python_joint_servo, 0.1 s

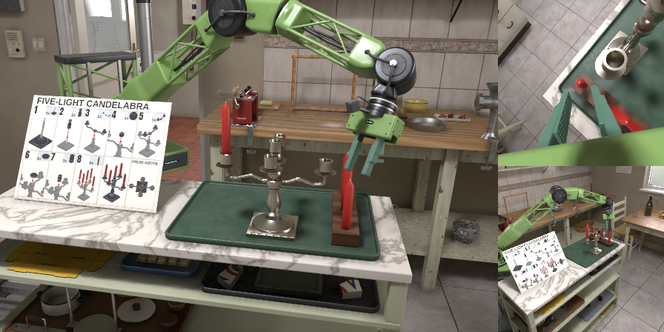R joints -13 50 60 -29 77 -71, 1048 105 167, 2 -48 -88, -100 -4 0, 34. Torso joints 572. Base. Camera 1585 -669 511, -71 61 -34, 65 76 1
arm.servo_j([-0.222, 0.879, 1.050, -0.510, 1.343, -1.236])
arm.gripper.move(0.034)
torso.move(0.572)
base.move(0.000, 0.000, 0.000)

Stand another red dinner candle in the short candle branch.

arm.servo_j([-0.205, 0.891, 1.099, -0.520, 1.282, -1.219])
